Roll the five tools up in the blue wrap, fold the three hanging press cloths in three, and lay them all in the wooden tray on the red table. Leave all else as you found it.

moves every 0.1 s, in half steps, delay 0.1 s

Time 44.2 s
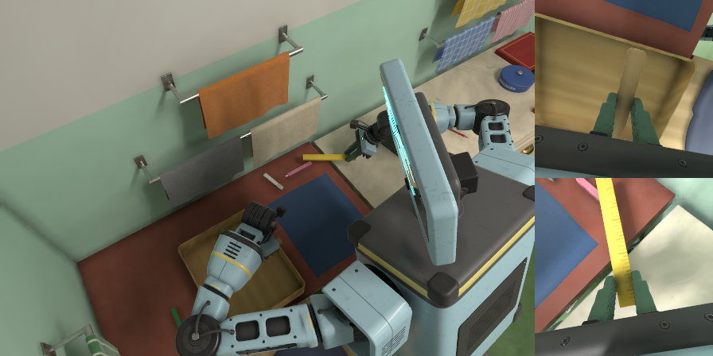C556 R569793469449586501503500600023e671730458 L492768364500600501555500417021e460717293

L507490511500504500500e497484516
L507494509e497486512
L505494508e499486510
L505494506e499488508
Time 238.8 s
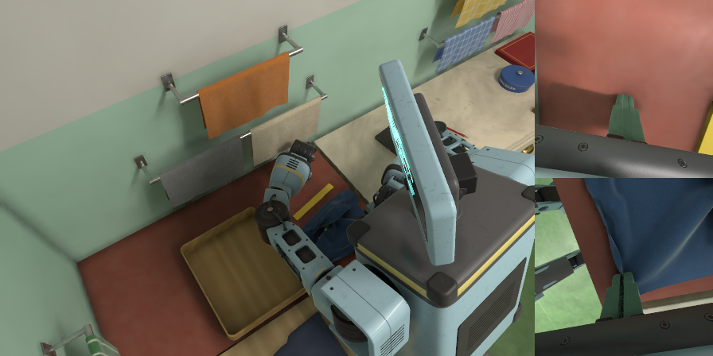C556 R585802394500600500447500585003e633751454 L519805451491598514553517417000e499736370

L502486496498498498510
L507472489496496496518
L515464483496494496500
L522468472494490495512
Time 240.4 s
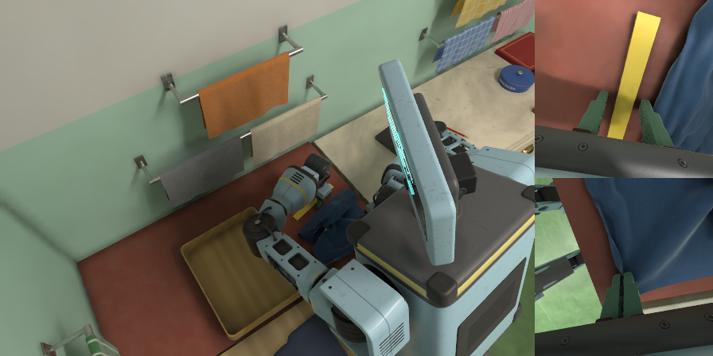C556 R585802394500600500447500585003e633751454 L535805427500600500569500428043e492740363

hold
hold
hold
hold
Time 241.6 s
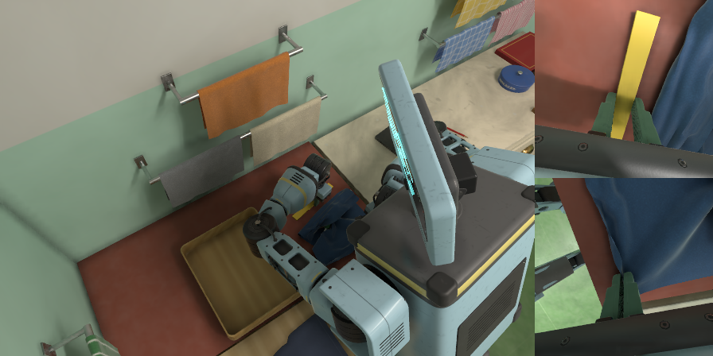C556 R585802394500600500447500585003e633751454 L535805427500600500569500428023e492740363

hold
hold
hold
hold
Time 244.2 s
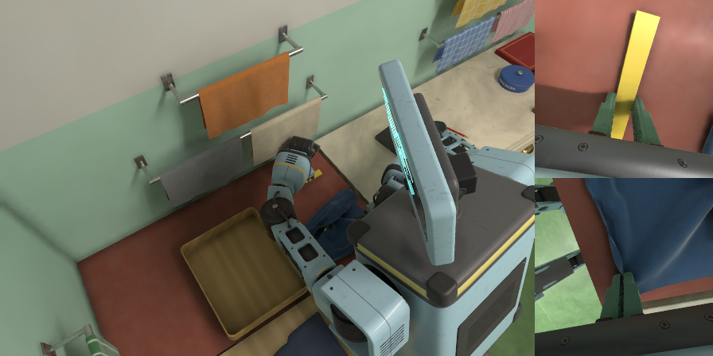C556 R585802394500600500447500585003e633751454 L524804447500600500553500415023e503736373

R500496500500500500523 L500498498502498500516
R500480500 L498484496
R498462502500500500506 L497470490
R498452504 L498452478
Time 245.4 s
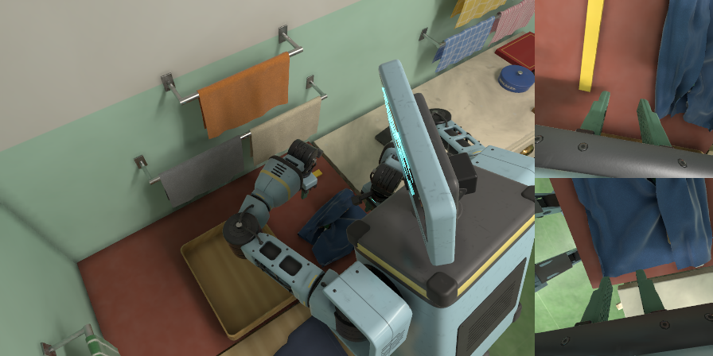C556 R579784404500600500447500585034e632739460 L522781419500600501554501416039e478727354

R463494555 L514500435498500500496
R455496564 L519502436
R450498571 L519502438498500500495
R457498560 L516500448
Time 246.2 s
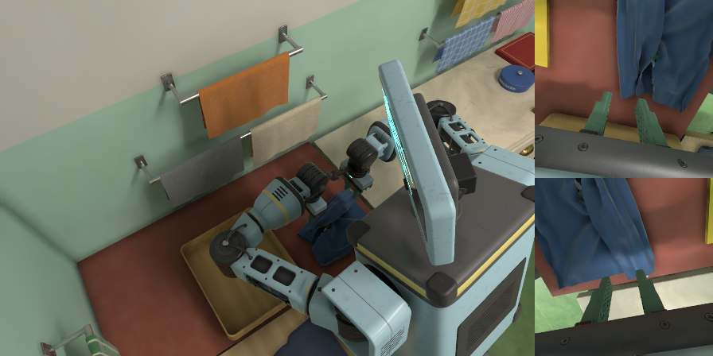C556 R566783424500600500447500585034e632734462 L528781400500600500554500416034e472729345

hold
R506510503500496500500 L504510496500498500500
R513522509500492500495 L509520493500494500495
R519532514500488500500 L515532489500492500500
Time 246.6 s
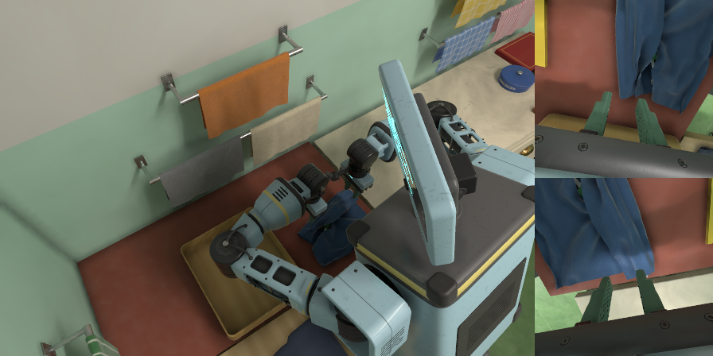C556 R567785425500600500445500584034e633734461 L528782399500600500555500416033e472729345

R525538516500486500493 L517538486500490500497
R528540518500486500500 L517540485500488500500
R525540516500486500500 L517538486500490500500
R519532512500488502500 L513532489500492500500
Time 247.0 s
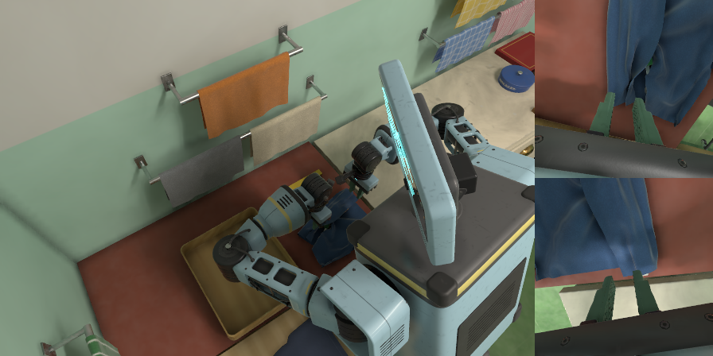C556 R572793428500600500437500577026e640736461 L532790396500600500561500421026e474735344

R513522509500492502500 L509522491500494500500
R506510505 L506510495
R502502502500500500497 L502504498500500500497
R500500500500500500497 L500500500500500500497
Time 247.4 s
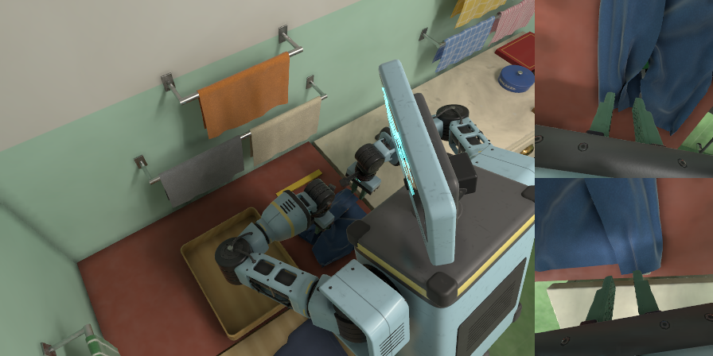C556 R575797430500600500433500574026e645738461 L534794395500600500564500423025e475738344

hold
hold
hold
L498506500
L498514500
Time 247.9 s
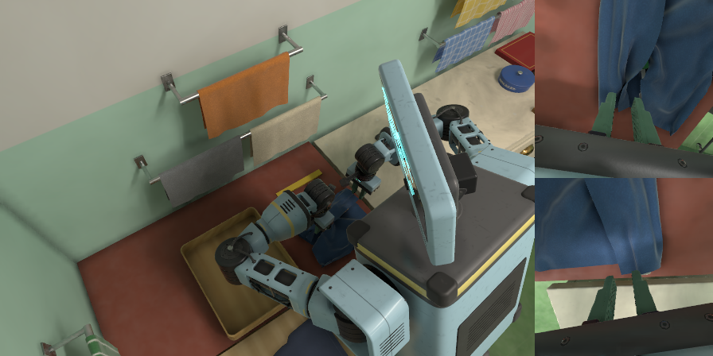C556 R575797430500600500433500574023e645738461 L534794395500600500564500423023e475738344

L498520500
L498522498
L498520498
L500514500500498500500
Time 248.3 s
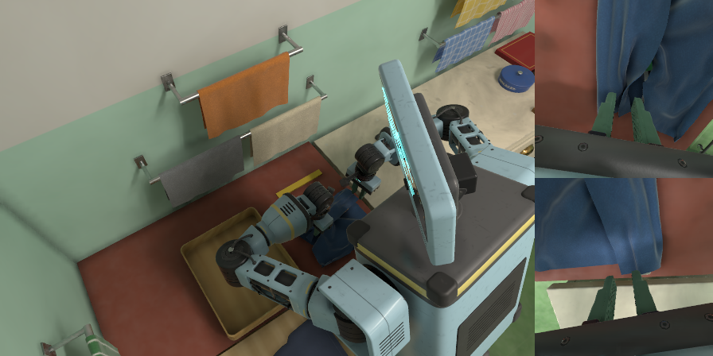C556 R575797430500600500433500574023e645738461 L533799395500600500564500423023e475740343

L500506500
hold
hold
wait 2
L500502500
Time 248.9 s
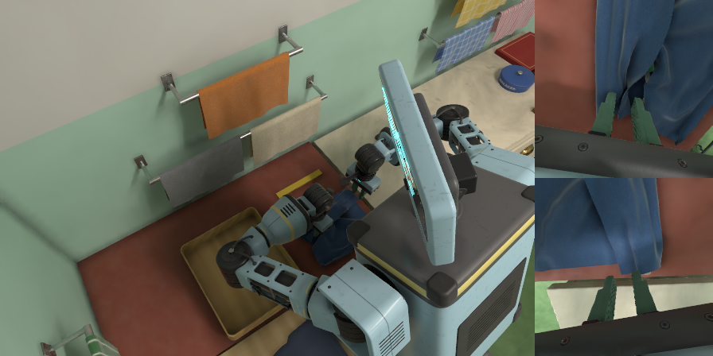C556 R575797430500600500433500574023e645738461 L533800395500600500565500424023e475741342

L500504500500502500500
L500506500
L500506500
L500506500
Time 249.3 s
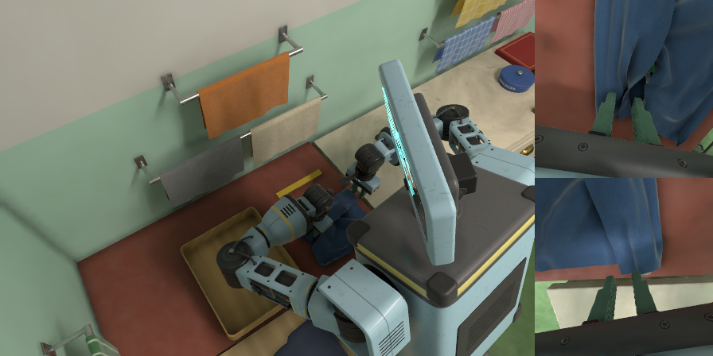C556 R575797430500600500433500574023e645738461 L533801395500600500564500423023e475741342

L500506500
L500508500
L500500500
hold
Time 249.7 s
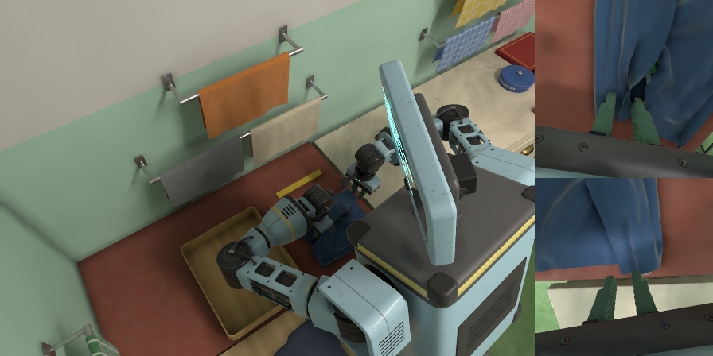C556 R575797430500600500433500574023e645738461 L533801395500600500564500423023e475741342

hold
hold
hold
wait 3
L500500500500500500493
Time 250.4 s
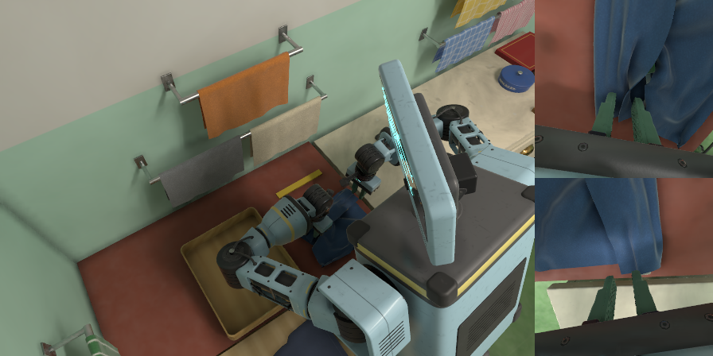C556 R575797430500600500433500574023e645738461 L533801395500600500564500423023e475741342

hold
hold
hold
L500500500500500500493
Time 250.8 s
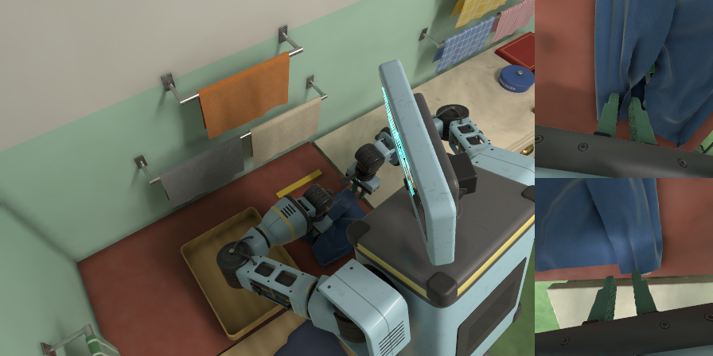C556 R575797430500600500433500574023e645738461 L533801395500600500564500423016e475741342

hold
hold
hold
L500502500500500500495
hold
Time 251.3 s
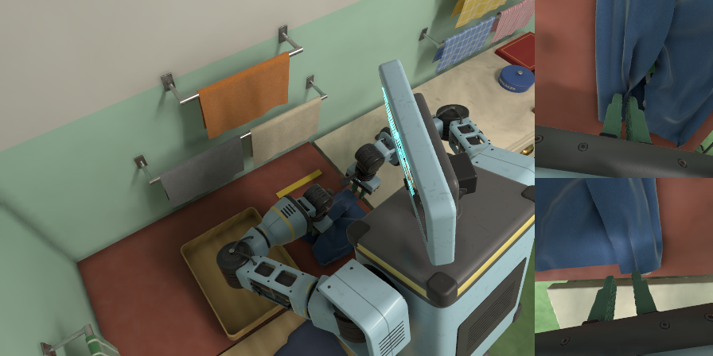C556 R575797430500600500433500574023e645738461 L533801395500600500564500423002e475741342

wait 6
L500500500
hold
hold
hold
hold
R500494500500502500503 L500492500
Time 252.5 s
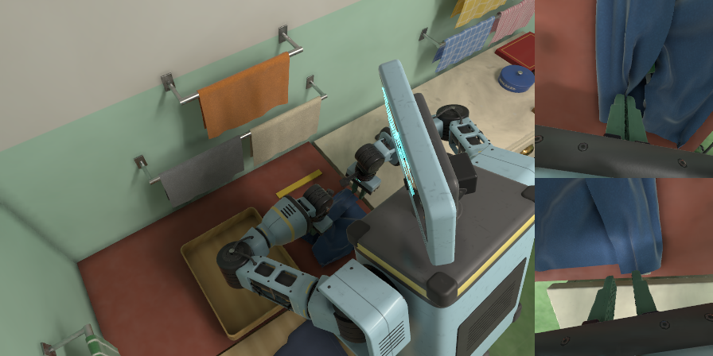C556 R575797430500600500433500574023e645738461 L533801395500600500564500423002e475741342

R498486498500502500504 L500482502
R496478498500502500500 L496472504
R494476497500504498500 L495466508500498500500
R492476497500504498500 L493468511
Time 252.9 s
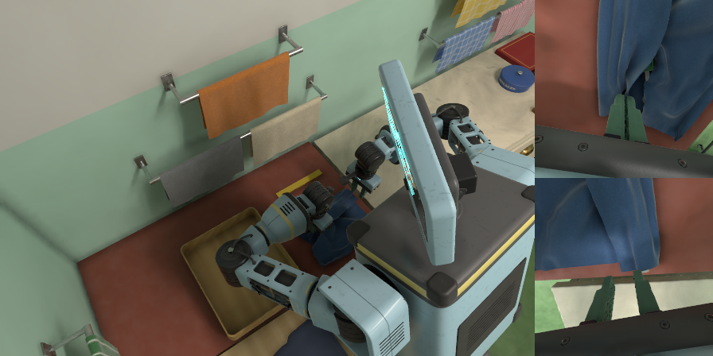C556 R574793429500600500434500576027e643736461 L532796396500600500565500424002e475739343

R490478495500504500500 L493472513
R488480495500504500500 L489474517
R485482493500504500503 L488476519
R481484492 L486478523
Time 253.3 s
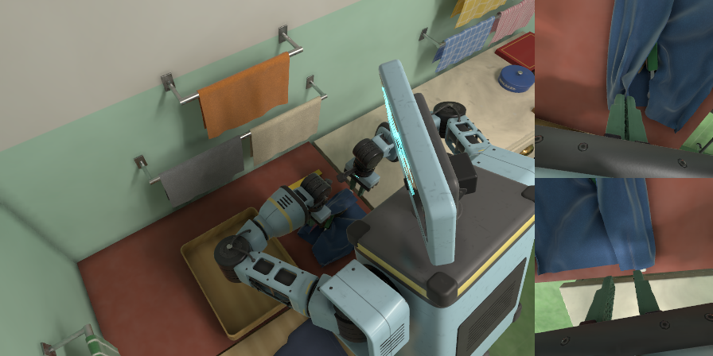C556 R571789428500600500437500577027e641735462 L531791399500600500565500424002e474736344

R481486490500502500500 L484482525
R483488491500502500500 L486488521
R488492495500502500500 L489492515
L495496508
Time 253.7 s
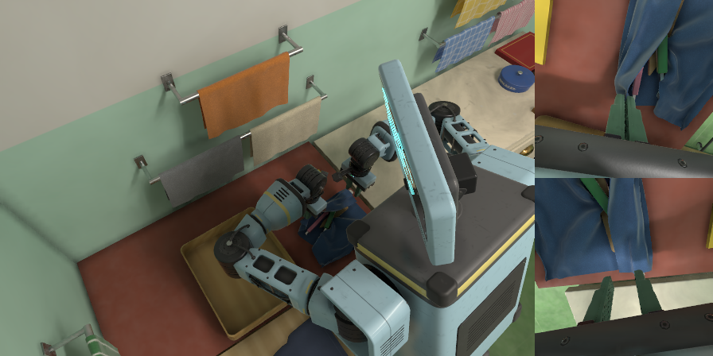C556 R568786427500600500438500578030e636735462 L528787403500600500565500424002e475734346

R498500500
R500500500
L500500500
hold
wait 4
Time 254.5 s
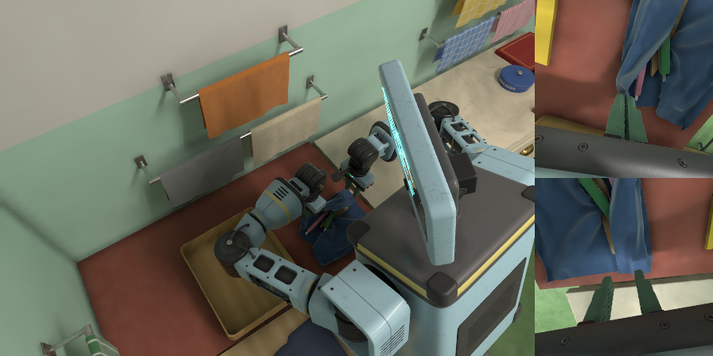C556 R567785426500600500438500579030e635735462 L527787404500600500565500424002e475733346

hold
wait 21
R503504508
R508510517500502500500
R512516523
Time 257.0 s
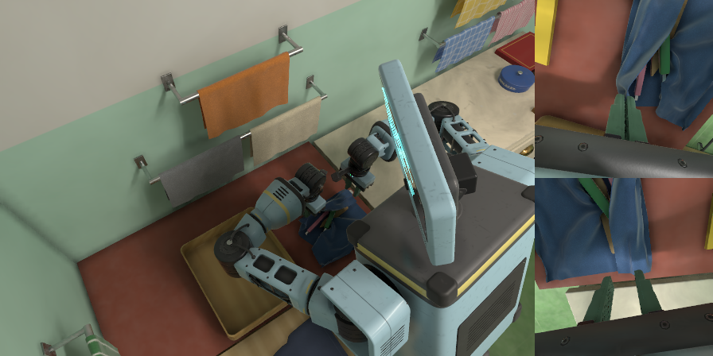C556 R567786427500600500438500578030e635735462 L527787404500600500565500424002e475733346

R512520525
R512524525500502500500
R510526523
R508528519
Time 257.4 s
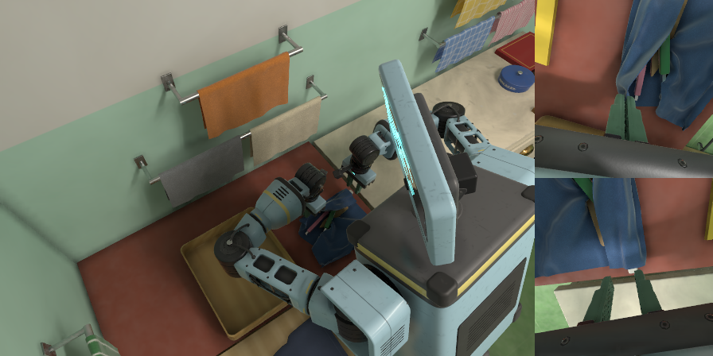C556 R570790432500600500439500579030e641736462 L527787404500600500565500424002e475733346

R507528515
R505530512
R503532510
R503534506500502502500
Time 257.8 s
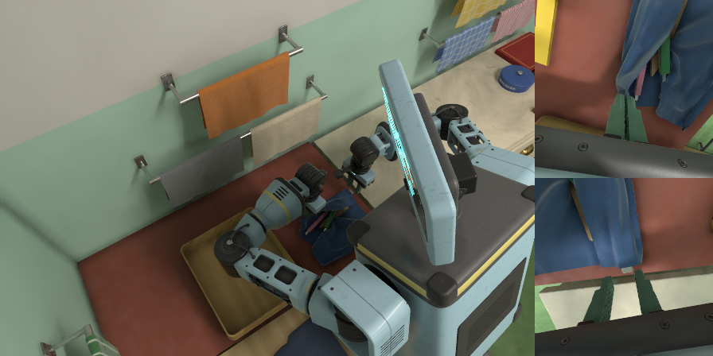C556 R572797436500600500439500580030e644738461 L527787404500600500565500424002e475733346

R502534502
R500528500500500500500
R498518498
R500510500
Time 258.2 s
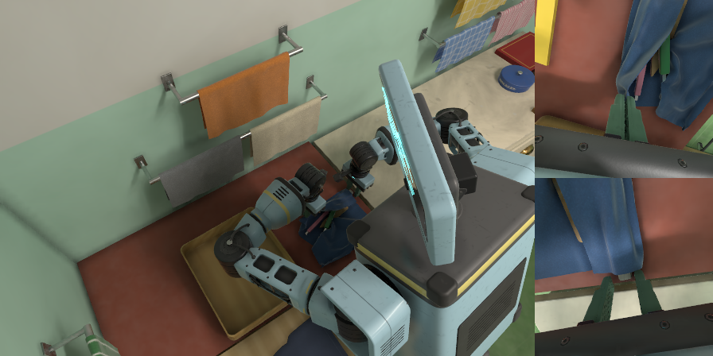C556 R572804437500600500440500580030e644741459 L527787404500600500565500424002e475733346

hold
hold
hold
hold
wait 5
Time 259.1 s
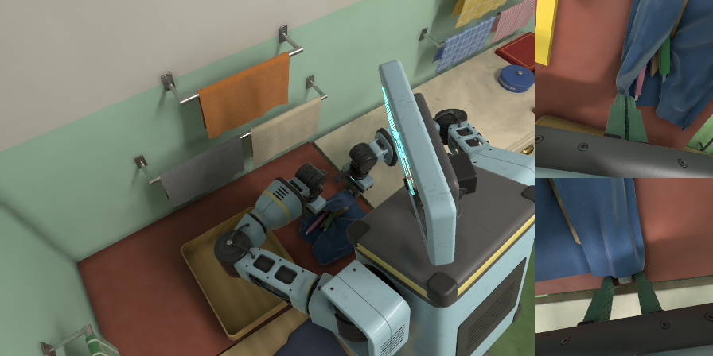C556 R572805437500600500440500580030e645741459 L527787404500600500565500424002e475733346

hold
hold
hold
hold
hold
hold
hold
hold
hold
hold
R500500500500500500479
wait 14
R500490500 L498500502
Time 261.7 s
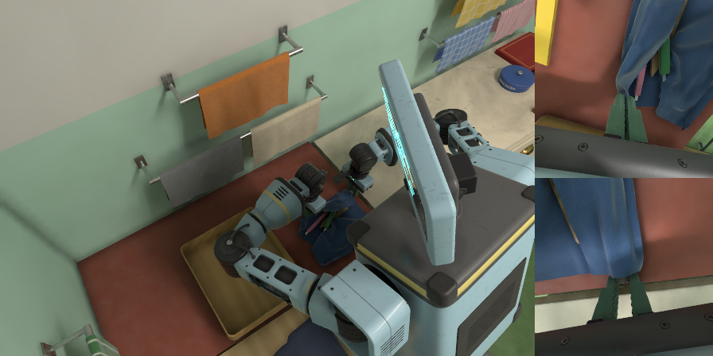C556 R572805437500600500440500580016e645741459 L527787404500600500565500424002e475733346

R500482500e499486506 L497500506
R498474502 L495500508500500498500
R498472502 L493502511
R496476504 L491504513500502500500
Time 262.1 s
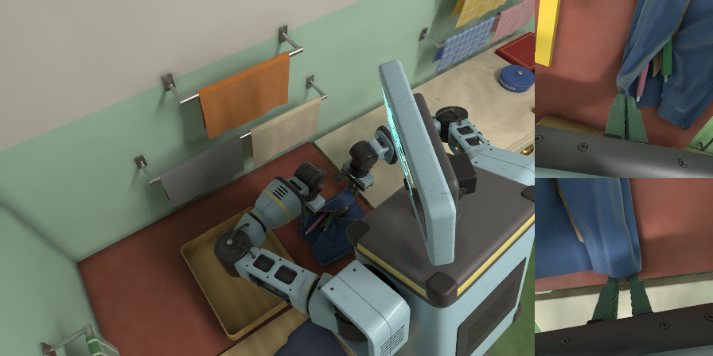C556 R572800437500600500440500580016e644738461 L526787405500600500565500424002e475733347

R495482506 L491504515
R491486511 L489508517500502500500
R487490517500502500500 L488512519500504500500
R484494521500504500500 L486516521500504500500
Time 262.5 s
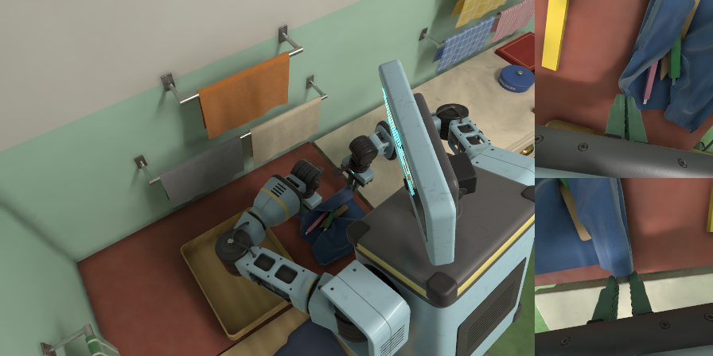C556 R570796439500600500440500580016e643737461 L524788409500600500563499423002e476733348

R482494526500504500500 L486518521500504500500
R482496526 L488518519500506500500
R482498524500502500500 L489516515
R482500524500504500500 L491516513500504500500
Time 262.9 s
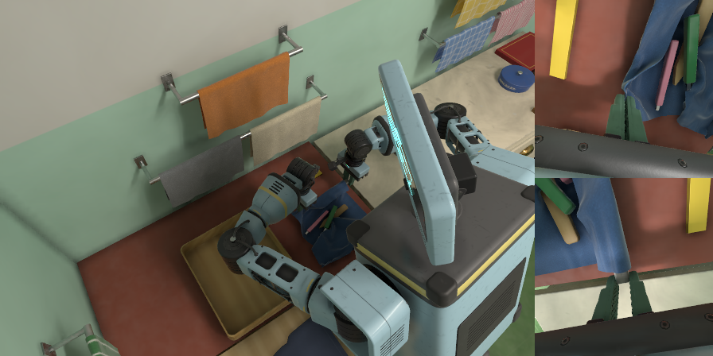C556 R567796444500600500442500581016e641736461 L521792413500600499561499421002e477734349

R482502524502504500500 L493516513500504500500
R484502521 L493516513502504500500
R484504521500502500500 L493516513502504500500
R484506523500504502500 L493516511
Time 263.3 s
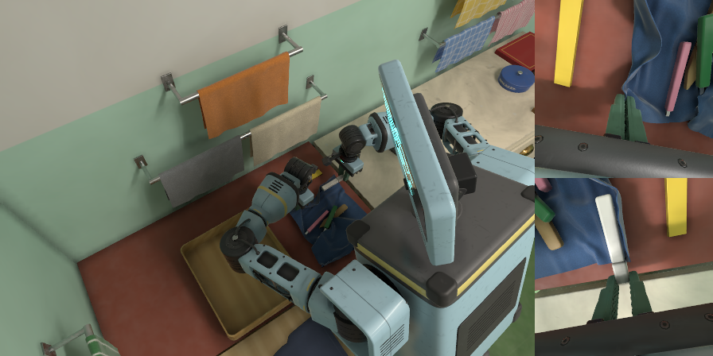C556 R563796450500600500444500583016e638736461 L519796416500600500558500419002e478736350

R484508523500504502500 L493514509500502500500
R484510521500502500500 L495514508500502500500
R486510519500502500500 L497514508500502500500
R489508517 L498512504500502500500
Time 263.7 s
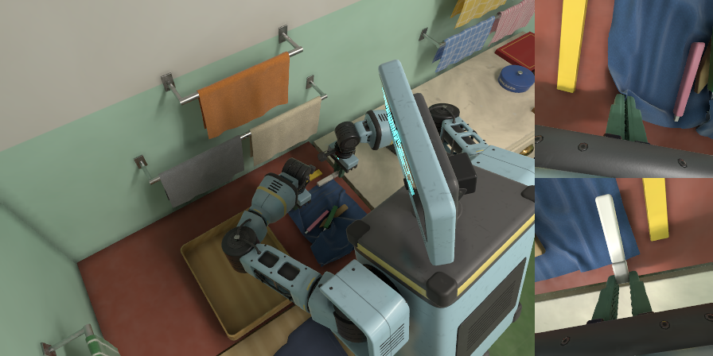C556 R560797454500600500446500584016e636737461 L518799418500600500557500418002e479737351

R491506513500502500500 L498508502500502500500
hold
hold
L500500500
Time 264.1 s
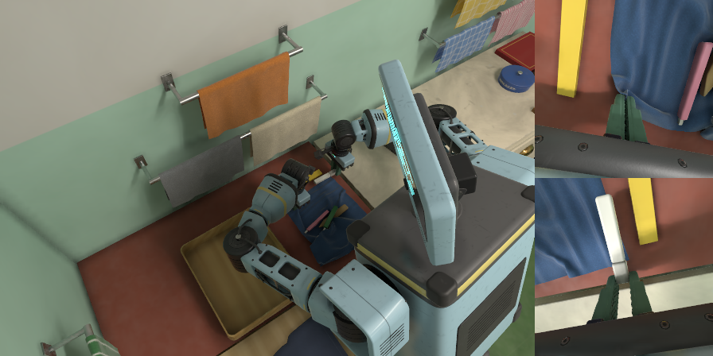C556 R558799457500600500447500585016e634737461 L518801419500600500556500417002e480737351

hold
hold
hold
hold
hold
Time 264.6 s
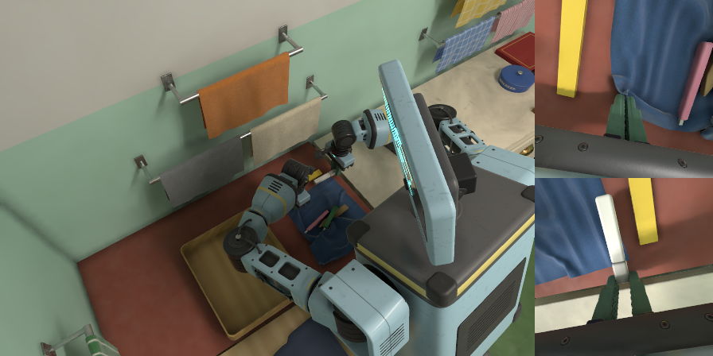C556 R558799457500600500447500585016e634737461 L518801419500600500556500417002e480737351

hold
hold
hold
hold
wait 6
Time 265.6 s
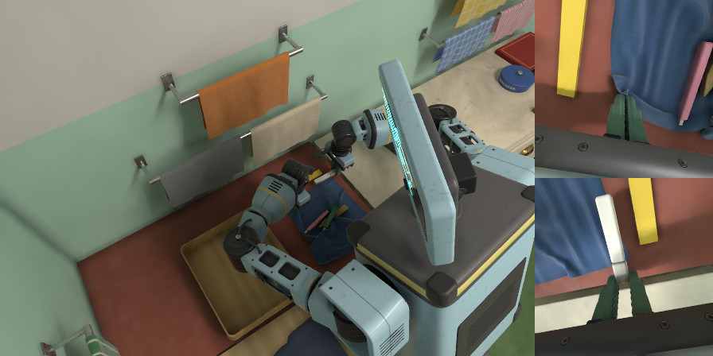C556 R558799457500600500447500585016e634737461 L518801419500600500556500417002e480737351

R503486490
R506470479e505482506
R511460467
R514458457
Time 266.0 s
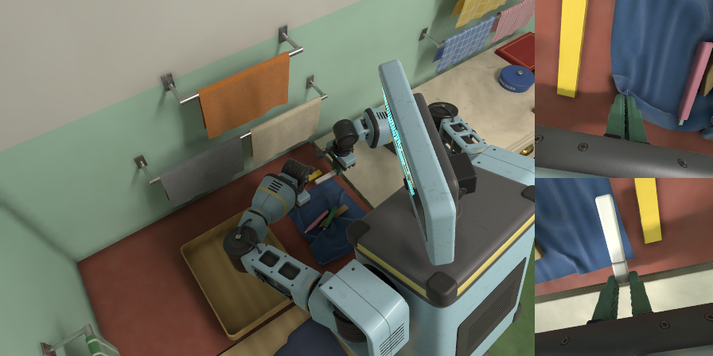C556 R559794454500600500447500585016e634735461 L518800419500600500556500417002e480737351

R515466446
R515476440
R512482435
R512484431
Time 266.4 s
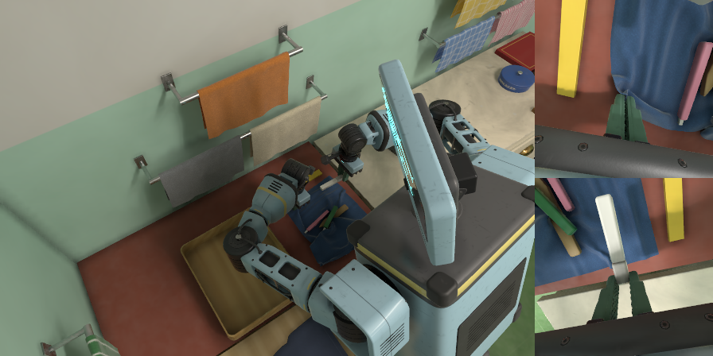C556 R562787439500600500447500585016e635734462 L518801419500600500556500417002e480737351

R512486427
R512488427
R512492427
R512496427
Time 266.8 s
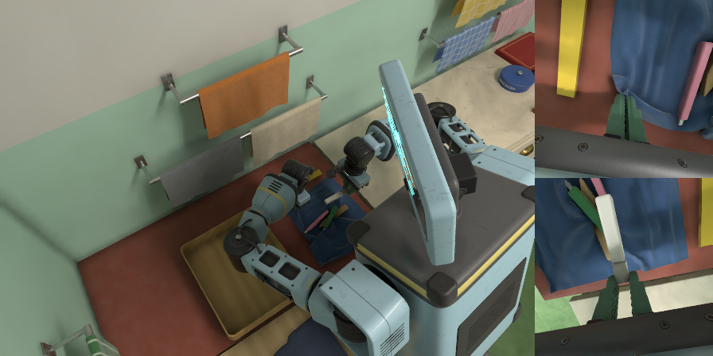C556 R564785423500600500447500585016e631736461 L518801419500600500556500417002e480737351

R510500427e465508491
R508504431
R508506431
R508508431
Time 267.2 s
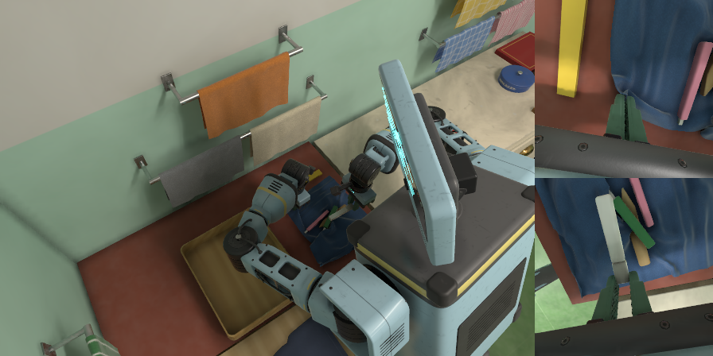C556 R566785409500600500447500585016e625738459 L518800419500600500556500417002e480737351

R505510445
R503508464
R502504482
hold
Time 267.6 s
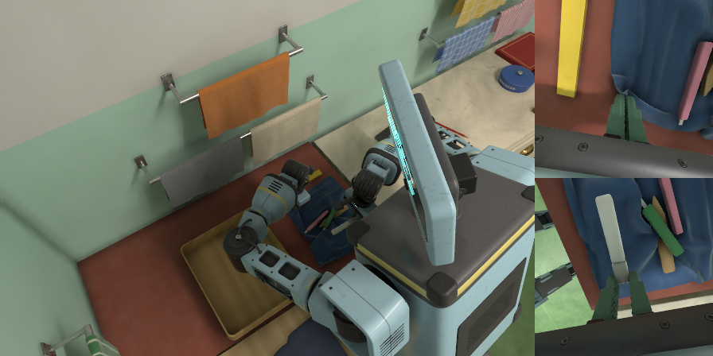C556 R567787399500600500447500585016e618742455 L518800419500600500556500417002e480737351

R500500500
hold
hold
hold
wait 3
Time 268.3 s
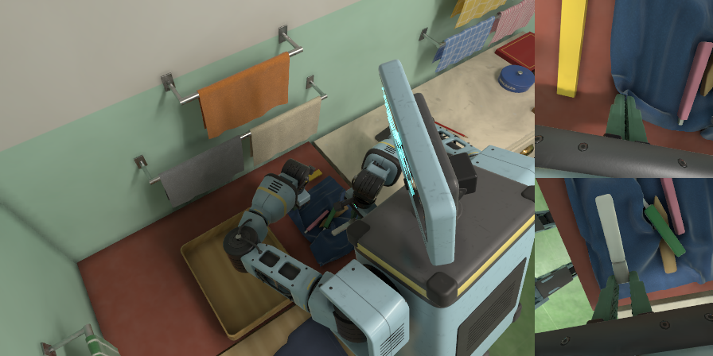C556 R567787398500600500447500585016e618742455 L518801419500600500556500417002e480737351

hold
hold
hold
hold
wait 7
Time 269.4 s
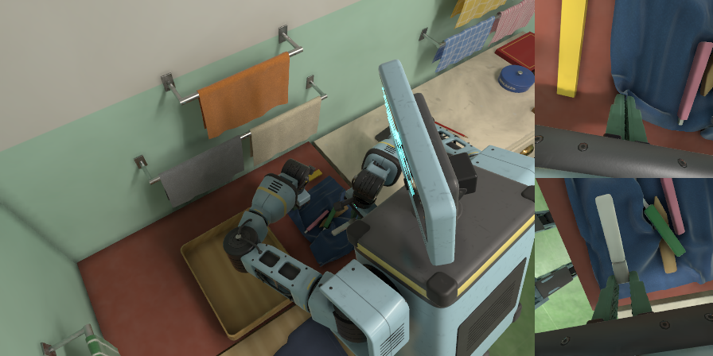C556 R567787399500600500447500585016e618742455 L518801419500600500556500417002e480737351

hold
hold
hold
hold
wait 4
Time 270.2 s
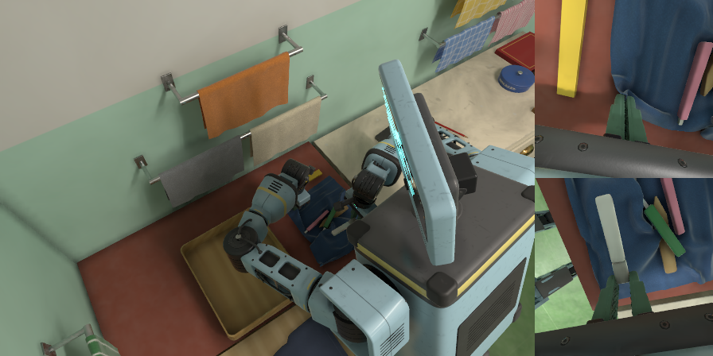C556 R567787399500600500447500585016e618742455 L518801419500600500556500417002e480737351

hold
hold
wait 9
R500508498
R502516498
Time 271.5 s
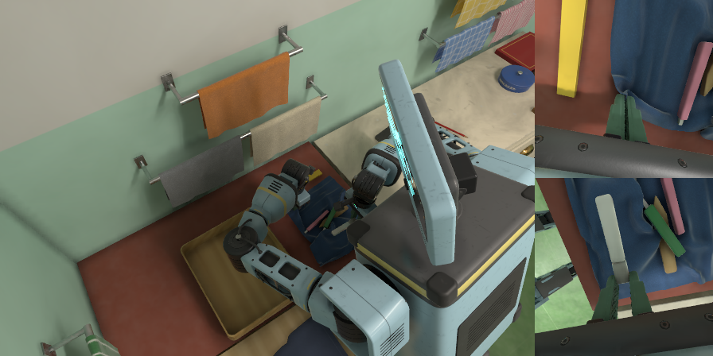C556 R567787399500600500447500585016e618742455 L518801419500600500556500417002e480737351

R502524498
R502528498
R502530498502500500500
R502532496
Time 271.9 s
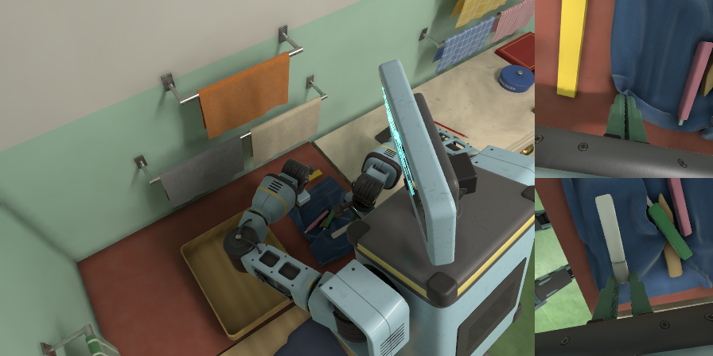C556 R567792398500600500447500585016e619745454 L518801419500600500556500417002e480737351

R502532496
R502530496
R502524498
R500516498
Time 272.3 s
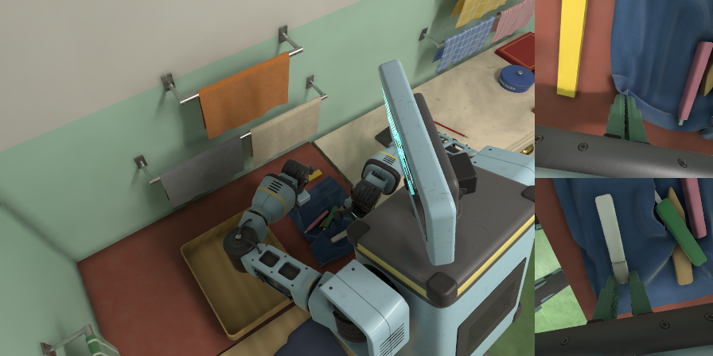C556 R568799397500600501447500585016e620748453 L518801419500600500556500417002e480737351

hold
R500502500
hold
hold
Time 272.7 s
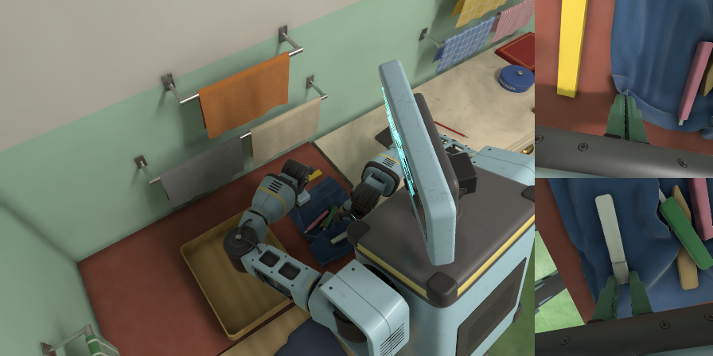C556 R568801397500600501447500585016e620749453 L518800419500600500556500417002e480737351

hold
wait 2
R502502500
R502506500498502500500
R500508500
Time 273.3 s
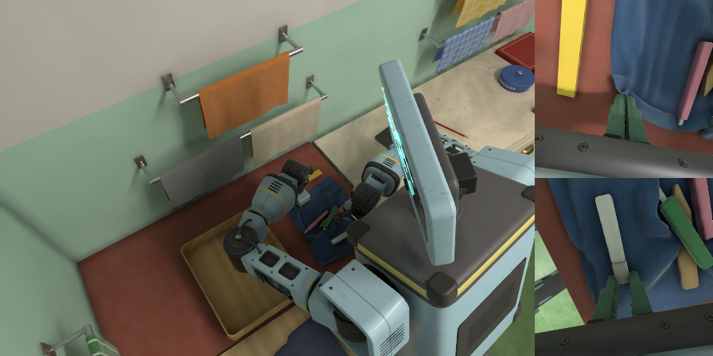C556 R568801397500600500447500585016e620749453 L518801419500600500556500417002e480737351

R500506500
R500506500
R500506500
R500506500
